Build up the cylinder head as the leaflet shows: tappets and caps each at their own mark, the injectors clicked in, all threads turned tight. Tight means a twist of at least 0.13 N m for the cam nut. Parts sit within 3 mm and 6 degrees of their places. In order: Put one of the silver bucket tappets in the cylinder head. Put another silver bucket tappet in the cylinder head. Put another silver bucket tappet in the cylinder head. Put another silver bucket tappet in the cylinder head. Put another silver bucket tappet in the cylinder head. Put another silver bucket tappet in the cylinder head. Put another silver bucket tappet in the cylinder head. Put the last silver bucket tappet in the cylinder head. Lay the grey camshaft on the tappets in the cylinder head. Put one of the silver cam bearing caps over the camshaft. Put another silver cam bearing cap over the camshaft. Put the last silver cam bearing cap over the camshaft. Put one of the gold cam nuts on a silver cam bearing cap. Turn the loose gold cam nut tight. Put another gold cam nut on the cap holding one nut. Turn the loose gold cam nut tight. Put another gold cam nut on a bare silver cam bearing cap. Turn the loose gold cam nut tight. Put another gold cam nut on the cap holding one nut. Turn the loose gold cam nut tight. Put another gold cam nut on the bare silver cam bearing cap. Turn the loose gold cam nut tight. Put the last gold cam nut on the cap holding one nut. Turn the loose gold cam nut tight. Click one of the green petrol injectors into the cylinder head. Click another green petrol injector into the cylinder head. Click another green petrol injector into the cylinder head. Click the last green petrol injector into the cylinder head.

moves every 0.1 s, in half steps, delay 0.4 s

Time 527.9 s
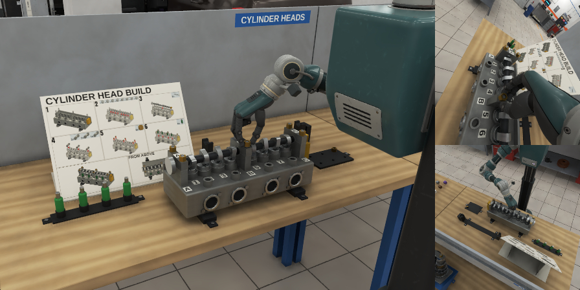C525 R525620514500600500402500478013t516532624i524564627m506556625r490543556l478542551e627592520

R496498496500384500500r500500502
R496500496500382500500i500498501r500500502
R497500494500382500500r500500502l500500502
R496498493501382499500i500499500r500500502e400424514
R497500491503382500500r500500502l500500501e403396519
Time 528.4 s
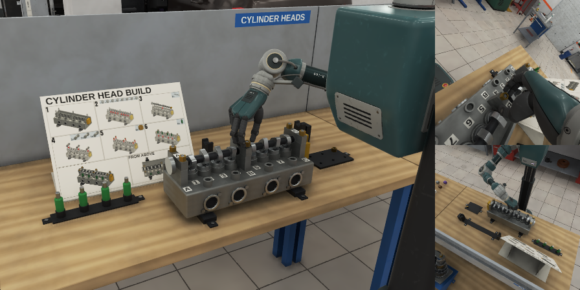C525 R525621514500600501438501421031t515524624i523572625m506569625r490541561l478540555e616586525

R499500496503382500500r500500502e408384512
R500500494501382499500e410390497
R499498496501384499500r500499501e418396486
R500500494501384499500r500499501e436418481
R500502494500382500500e447428478
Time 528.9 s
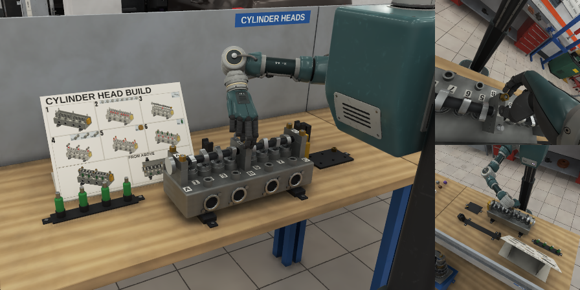C525 R524620514500600500535500406030t515524624i524570625m506569625r490541564l478539559e592570529

R503502494500382500500
R503498497501382499500
R503500494501384499500
R502500496500384500500e500452500
R502500496500384500500e518458511
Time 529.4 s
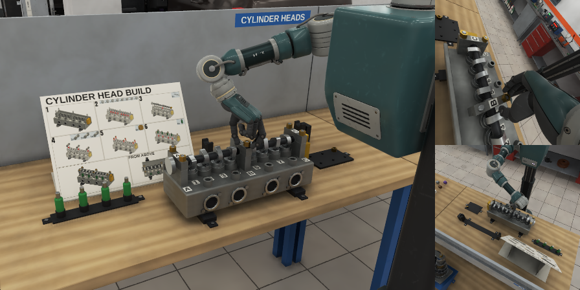C525 R524621513500600500598500481030t515524624i524569625m506569625r490540566l479539559e574546526

R501498499501382501500
R503498497501384501500e544468524
R503498497501384499500e567500536
R501500499501384499500e592530546
R501500501501384501500e603518543
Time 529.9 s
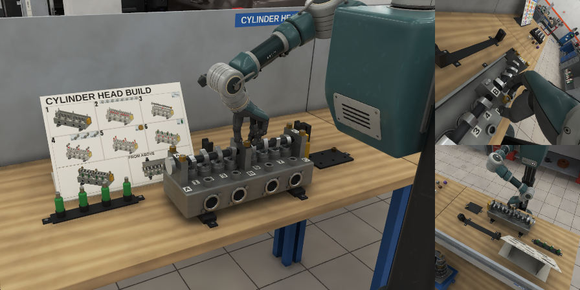C525 R525621513500600500567500574030t515524624i524569625m506569625r490540566l479539559e572535526

R501498501501384501500
R499498499501384501500
R497500497501396501500
R499498499501414501500e577490513
R499498501500450500500
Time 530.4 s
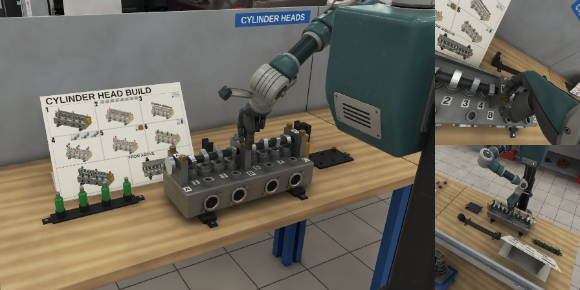C525 R525621513501600500472500596030t515524624i524569625m506569625r490540566l479539559e590534535

R499498501499480501500
hold
hold
hold
R500500497500504500500t500504500i500495500m500495500
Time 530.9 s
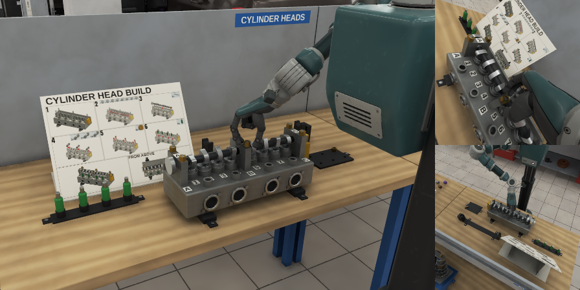C525 R526620514500600501411500547030t515524624i524570625m506569625r490540566l479539559e608528538

R502500493500506500500
R502500493500506500500t500504500i500495500m500495500
R500500494500506500500t500504500i500495500m500495500
R499500499500508500500i500495500m500495500
R497500497500514500500t500503500i500495500m500495500
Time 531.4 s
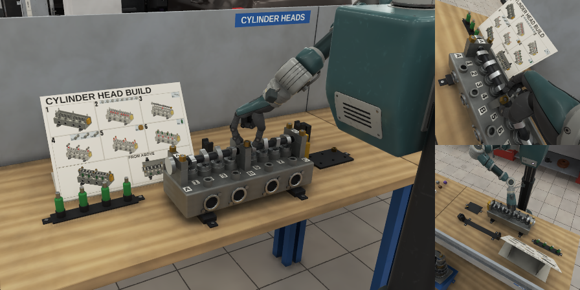C525 R526620514500600500411500546029t515525624i524569625m506568625r490540566l479539559e609528538

R500500497501530499500t500503500i500495500m500495500
R500500494500550500500t500504500i499500500m500499500
R500502494500578500500t500504500
R499502496499598499500t500501500i499496499m500498499
R499500496499610499500t501505498i499493498m500495498r500500499l500500499
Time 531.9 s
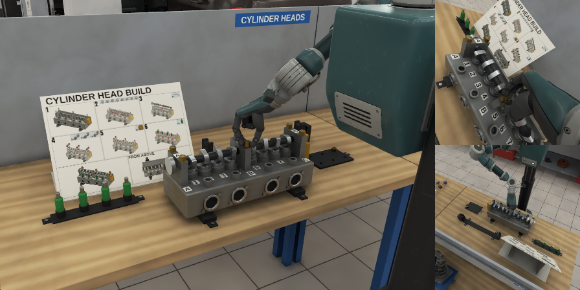C525 R526620513500600500415500552015t515530624i524561626m506560625r490540566l479539559e608530538

R497500497500612500500t502509497i499491498m500493497r500500497l501500497
R497500494500614500500t503512496m500493497
R497500494499614499500t503513496i499493498r500500497e429538468
R497500494499612499500r500500497l501501497e428496466
R496502496499612499500e430468466
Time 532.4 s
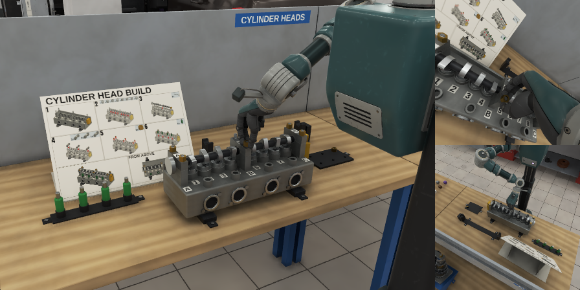C525 R526620513500600499467500594012t514532624i524560626m506559625r490540566l478539559e595539536

R496500496499614499500m499494498r500500497e442470470
R496500496497614500500r500500497l500500498
R496500498497614500500e492542491
R496500498499614501500
R497500500499614501500t503511497i498492497r500501498l500501498
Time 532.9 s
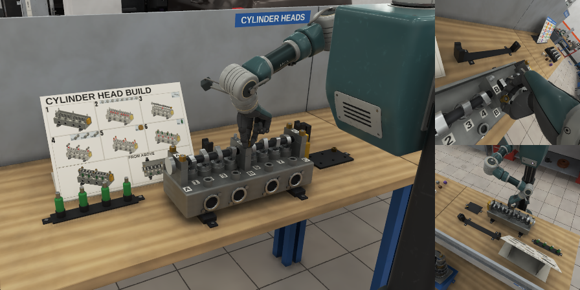C525 R526620513500600501559500580010t514533624i524558626m507557625r490540561l479540555e577543529

R497500500499612501500
R496498501499612501500
R497498503499614501500r499501499l500501499
R499498501499614501500
R500498503499614501500
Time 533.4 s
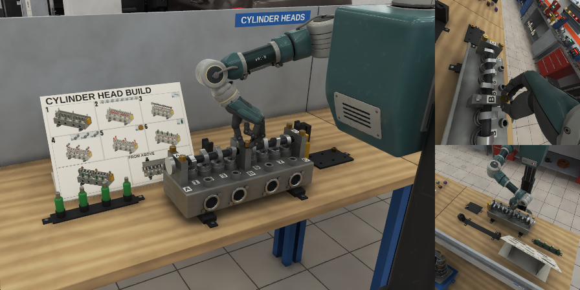C525 R525620513500600501600500495009t514534624i524559626m506557625r490540558l479540552e574550526

R500498503500612503500r500502499
R500498503500614503500
R500496503500614503500
R500496503499614501500
R501496501499614501500e603490516
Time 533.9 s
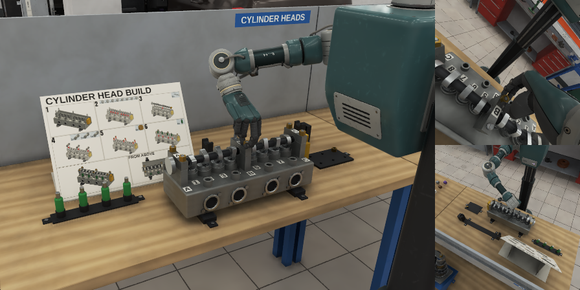C525 R525621513501600500552500414009t515534624i524559626m506557625r490541556l478542551e587556531

R501496501500612503500
R501496501501602501500
R503496500501590501500
R501496499501576501500
R500496500500552503500
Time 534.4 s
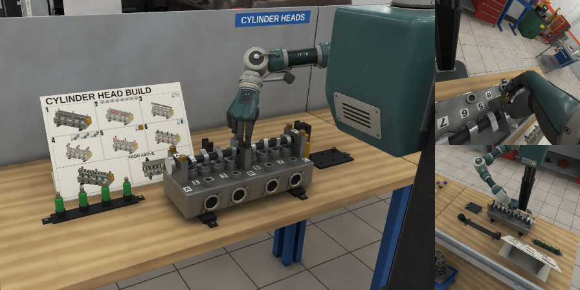C525 R525621513501600500467500406009t515534624i524560626m506557625r490543556l478542551e611558537

R499496499500530503500e517506498
R497496494501518501500i499492498m499491496e519552488
R499496496503516500500e524600473
R495494491503516503500e517642451
R499496499501518501500m500496498e511664427
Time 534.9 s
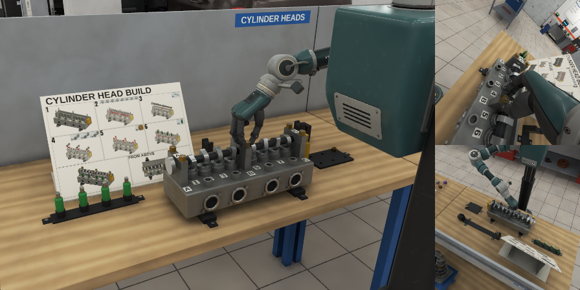C525 R525621513501600499409500459011t514533624i524559626m507560626r490543556l478542551e624552538

R503498500501520501500e503646421
R504500502501520499500t504513496e494610429
R503500503501514499500e492564453
R501500501501508499500t503508497i499493497m500497498
Rt502507498m500497499
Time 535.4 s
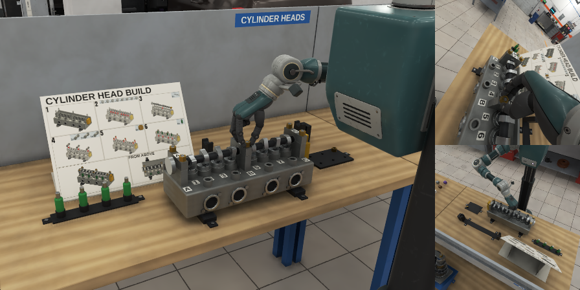C525 R525620513500600500403499474009t514532624i524558626m506556625r490543556l478542551e629578529

R501498499t501508498i498491497
Rt501509497i497490497
Rt501506498i498493498
R501500499500498500500t500501499i500498499m500499499
R500500500500496500500t500499500i501500500m500501500
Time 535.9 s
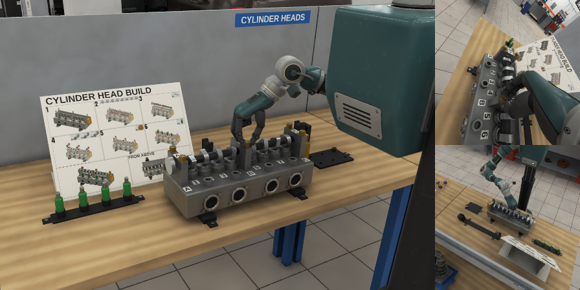C525 R525621513500600500401500484009t516534624i525560626m506556625r490543556l478542551e628594518

R500500497500494500500t500498500i500501499
R500498497503490500500t500497501i500501500m500502500
R499500496503480500500t500496500i499502499m500503499
R497500497500464500500t500493500i499507499m500510499r500499502l500499501
R497500497500442500500t500493500i499508499m500510500r500497503l500498505
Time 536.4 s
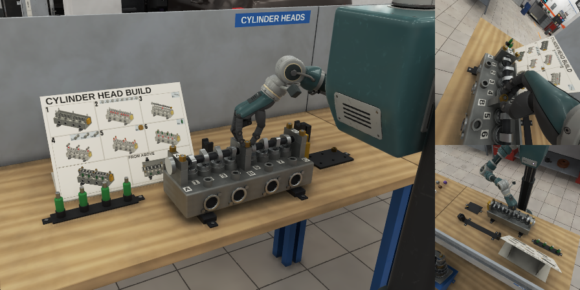C525 R526621513500600499401500484010t516534623i526562626m506557625r490543556l478542551e628593519

R496498498501420499500i499506500r500498506l500499504
R497498497501402499500i499501500r500499504l501498504
R496498496501390499500r500500503l501499504
R496500496500384500500r500500502l501499504
R496500496500382500500i500499500r500500502l500501503
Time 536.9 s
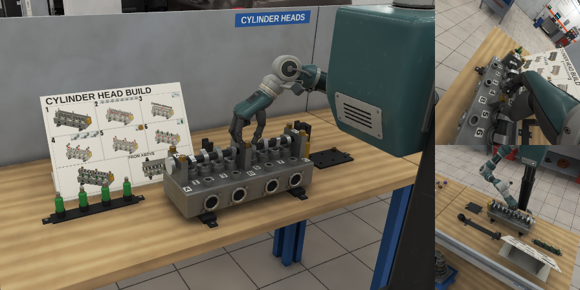C525 R526621513500600500408500460025t516527624i525569625m506566625r490542557l478540552e625591521

R497500494500380500500t499500500r500500502l500500502e399444512
R496498493503380500500r500500502l500500501e402418518
R497498494503382500500r500500502e407394518
R499500496503384500500r500500502e411386510
R500500494500384500500e412386497
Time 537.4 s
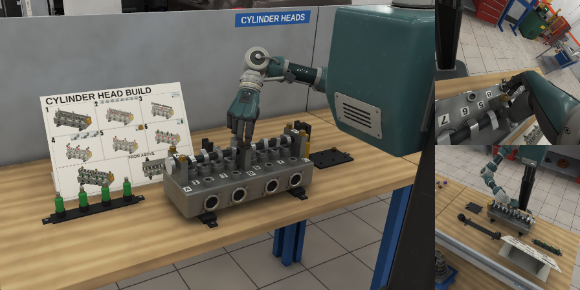C525 R525621513500600500478500402030t516525624i524570625m506569625r490540563l479539558e605582526

R500500494501382499500e421398486
R500500494501382499500e434418479
R502502493501382499500e450432478
R502500496500384500500
R502500496500384500500
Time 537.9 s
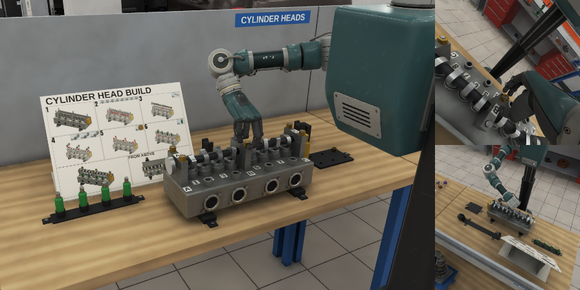C525 R525621513500600500572501431029t515525624i524569625m506569625r490540566l478539559e583557529

R502500496501384499500
R503500497501382499500
R503500497501382499500
R503500497500384500500e529466517
R502498496500384500500e544474524
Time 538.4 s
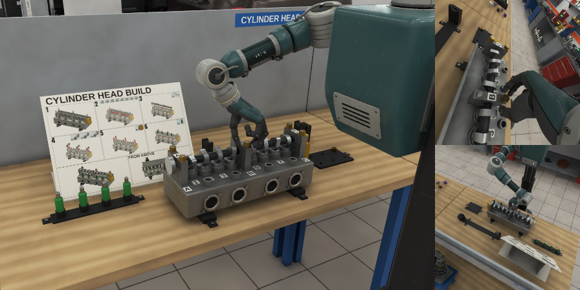C525 R525620513499600500599501516029t515525624i524569625m506569625r490540566l478539559e572541525

R501498499501384501500e569494536
R499498499501382501500e592520543
R493498498500382503500i501496499e605514542
R487496495500382503500i502495499
R482496489500384503500i503495499
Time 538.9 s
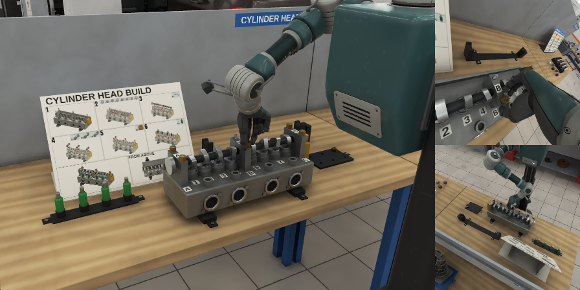C525 R526621513501600500528500596030t515525624i524571626m506569625r490540566l478539559e577532528

R478496482500394503500e583474516
R475494477497412503500i506496500e575496512
R482498481499450501500i505500500
Ri501501500
R508500506497498503500i500502500
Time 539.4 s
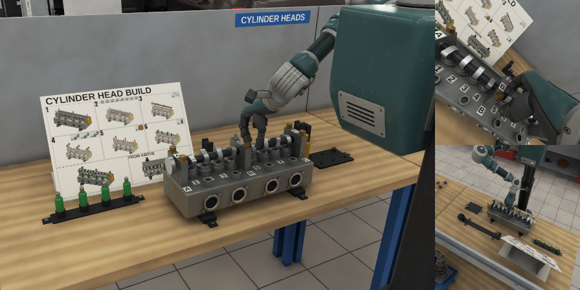C525 R529621516502600501436500577030t515525624i518570625m506569625r490540566l478539559e601530537

R507500504i499502501
hold
hold
hold
hold
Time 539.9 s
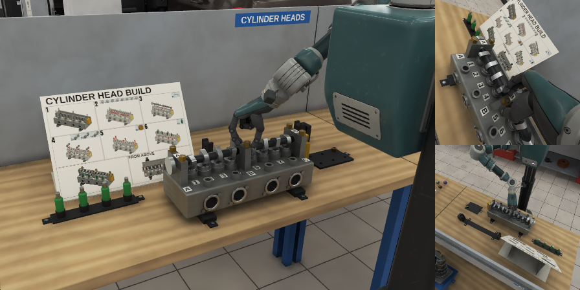C525 R525620513500600500411500545029t515525624i524568625m506569625r490540566l478539559e609529538

R497500497
hold
hold
R500500497501502499500i500498500m500499500
R503500497501504499500t500504500i500495500m500496500
